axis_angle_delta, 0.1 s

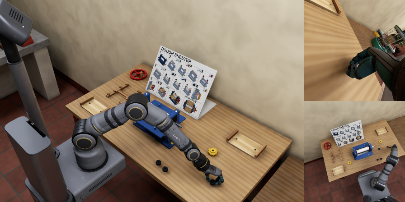R 408 -426 826, 0 0 -100, 50 -86 0, 19, tips 13 21 104, 18 51 105, 4 56 105. Base. Camera -374 -855 2015, 54 56 -64, 70 -71 -3

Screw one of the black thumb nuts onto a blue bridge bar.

position: 0.4 2.5 2.7; rotation: 0.08 -0.04 1.00 0.2; gripper: 0.4; thumb: 0.1 0.9 -0.2; index: -0.1 -0.6 -0.1; middle: 0.0 -0.3 -0.1
base: 0.0 0.0 0.0
